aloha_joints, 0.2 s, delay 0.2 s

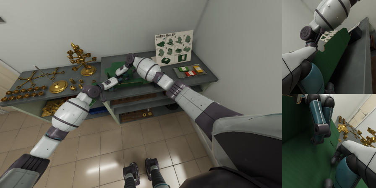R joints 63 15 -46 61 72 -69 -61, 792 9 8, 4 2 -100, 11 99 2, 28, tips 22 25 133, 24 92 135, 8 54 93. L joints 38 35 -39 101 61 -32 -32, 694 50 52, 39 -30 -87, -46 76 -47, 21, tips 25 -29 134, 25 -87 135, 9 -54 93. Torso joints 529. Base. Camera 140 -16 693, 54 -14 -83, -24 -97 0
[0.655, 0.615, -0.683, 1.759, 1.066, -0.560, -0.560, 0.18, 0.025, -0.029, 0.134, 0.025, -0.087, 0.135, 0.009, -0.054, 0.093, 1.101, 0.257, -0.805, 1.064, 1.263, -1.201, -1.061, 0.24, 0.022, 0.025, 0.133, 0.024, 0.092, 0.135, 0.008, 0.054, 0.093, 0.529, 0.000, 0.000, 0.000]

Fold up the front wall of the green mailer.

[0.658, 0.633, -0.671, 1.831, 1.023, -0.640, -0.478, 0.24, 0.018, -0.024, 0.132, 0.025, -0.091, 0.135, 0.009, -0.054, 0.093, 1.089, 0.255, -0.819, 1.059, 1.249, -1.192, -1.069, 0.29, 0.030, 0.021, 0.136, 0.024, 0.097, 0.139, 0.008, 0.054, 0.093, 0.527, 0.000, 0.000, -0.001]
